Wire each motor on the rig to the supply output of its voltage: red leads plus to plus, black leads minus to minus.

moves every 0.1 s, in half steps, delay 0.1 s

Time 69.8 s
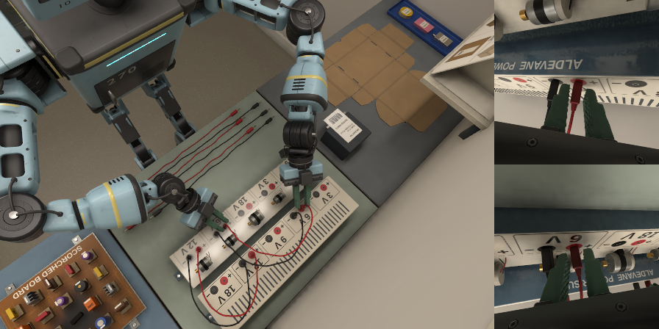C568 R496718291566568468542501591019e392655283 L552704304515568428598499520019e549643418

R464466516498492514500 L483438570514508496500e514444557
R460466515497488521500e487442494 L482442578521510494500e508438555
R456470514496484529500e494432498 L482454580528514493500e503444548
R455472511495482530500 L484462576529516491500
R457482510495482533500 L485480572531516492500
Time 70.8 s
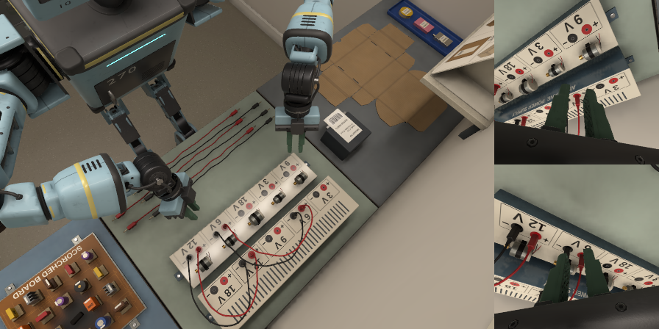C568 R476705297537590476511521597019e388630282 L545684341514591461598482493019e551622438

R466490505496484531500 L489502552532516491500e493478493
R465492504495482533500 L489504552531514492500e494484495
R466492505493482532500 L488504550529514491500e494484495
R466494505493482532500 L488508550531516490500e494484492
R468496503495482533500 L489510549531516490500
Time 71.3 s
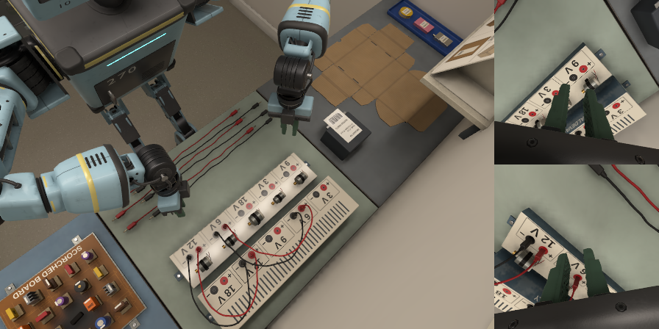C568 R466702299513596476488525596019e392623284 L542685355518597485594479474019e549616437

R468498503495482533500 L490512547531514492500
R469500505496482531500 L489516546531514492500
R469502505495484530500 L489520546531516490500
R469506505493484532500e532490512 L489526546531516490500
R471510506495482533500e538492515 L489530546529514491500
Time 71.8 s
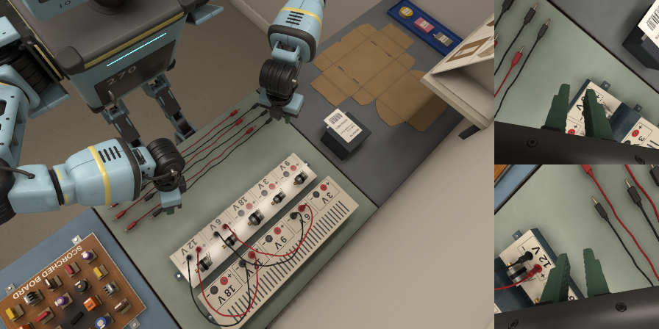C568 R458702300489595472465523591019e399620287 L539688368526596510587481455019e548614433

R472514505495482533500 L490538545531514492500
R475520504493482532500 L490546542531516492500e492504461
R475526504495482530500 L488554540531516490500e491514452
R475532504496482531500 L490562539531514490500e494528449
R475538504495482533500 L493570539529514491500e498552451
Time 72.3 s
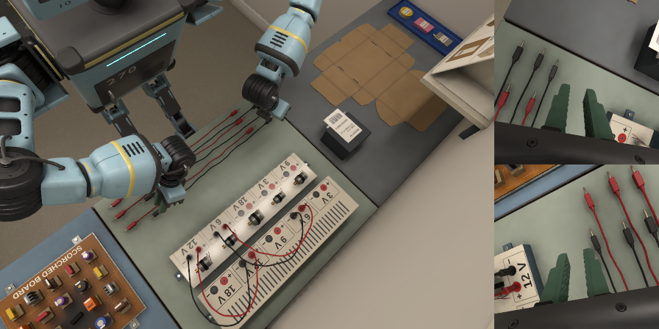C568 R450706302467587463445514582019e409621290 L536699380538587531578488438019e546616424

R478546504493482532500e532516509 L494578537529516491500e501568453
R480552504495484527500e546542517 L492580533528514493500
R486554504497490519500e533542511 L493572523518508495500
R493550502499496510500 L496558510508504497500
R499528499 L500530503
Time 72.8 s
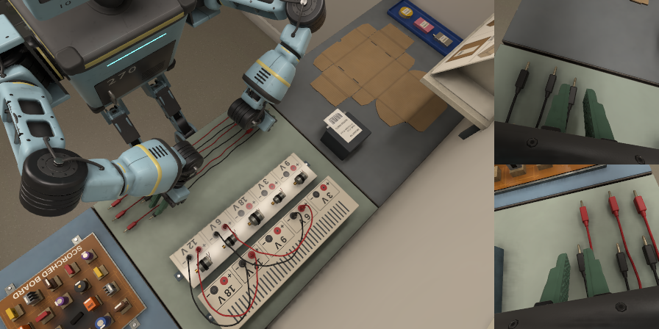C568 R445718303453575455432501573019e421630294 L534718388548575546570499428019e545632412

L499512501
hold
hold
hold
L501500499
R501504501 L501508499
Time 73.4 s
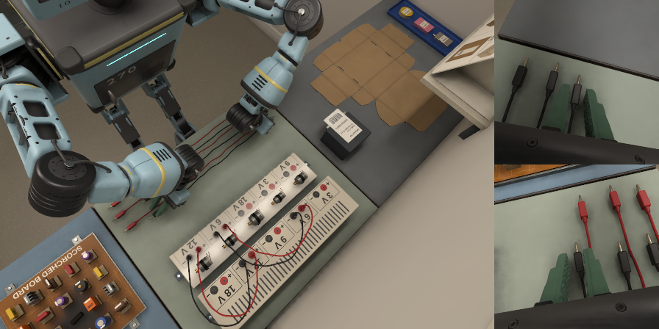C568 R444723303451574454431500573019e422633295 L534723389549574546569500428019e545634410

R504510501 L501520499499502501500
R504516501499500499500 L501524499e504528504
R503516500 L503520500e506532508
R500512500 L501512501e505520507
R501506499 Le502510504
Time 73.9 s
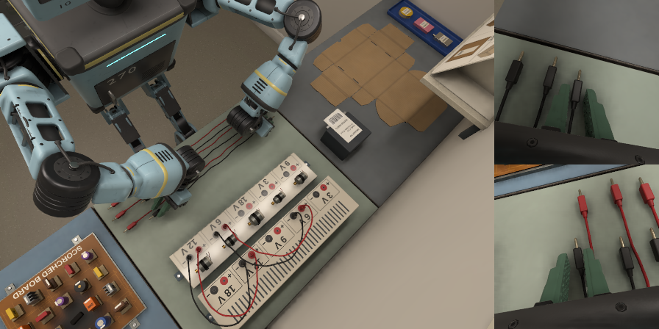C568 R445725303452574454431501573019e423635295 L534727388549574546568500427019e546639411

R503502497
R505500494
R504500496
hold
R503504500
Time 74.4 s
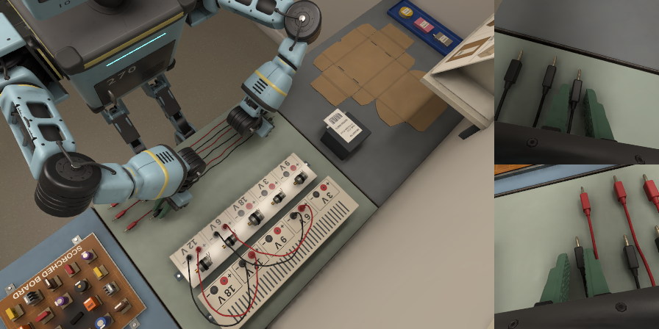C568 R445726302452574454431501573019e423636295 L534728388549574546568500427019e546640411

R501512501e496514496
R500512500500498500481e493518493 L500504500500500500481
Re496510496
R501504499
hold
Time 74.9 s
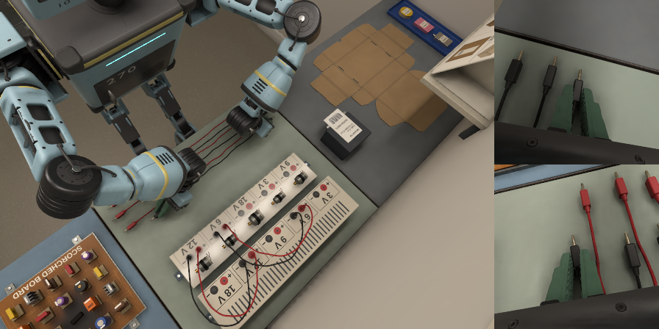C568 R446728302452574453431501572010e423638295 L534728388549574546568499427011e546640411

hold
hold
R501480499508500491500 L503480500492500509500
R504458498517502483500 L504458498484500518500
R511448496523502477500 L509448492479498524500
R520456496525502474500 L513454488476498527500
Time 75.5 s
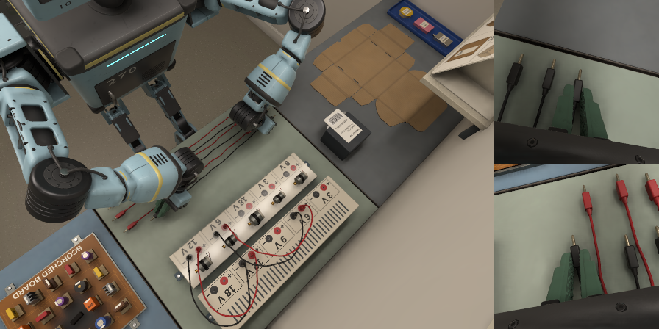C568 R446723302457580458431501572010e417634292 L535724388544580541569500427010e548636417

R528462493527504473500 L520460483475498526500
R532466491525504474500e441478480 L524466481475496526500
R535468491524504473500e448482483 L526470480473496527500e508488576
R538468491524504473500 L526468480472496526500
R538468491524504473500 L525468477473494524500
